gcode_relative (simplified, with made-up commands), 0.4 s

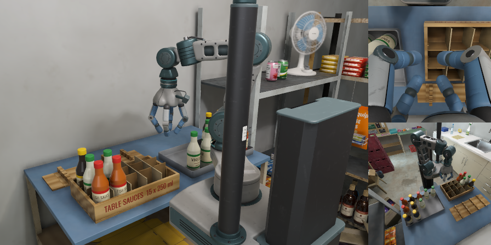R 382 23 232, 0 2 -100, 69 72 1, 40, tips 0 -30 157, 29 0 157, 0 29 157, -29 0 157. Base. Camera -470 641 613, 73 -60 -32, -63 -78 1

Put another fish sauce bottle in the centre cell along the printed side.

G91 G1 X6.2 Y-97.5 Z-5.4 A0.0 B0.0 C0.0 S40.5
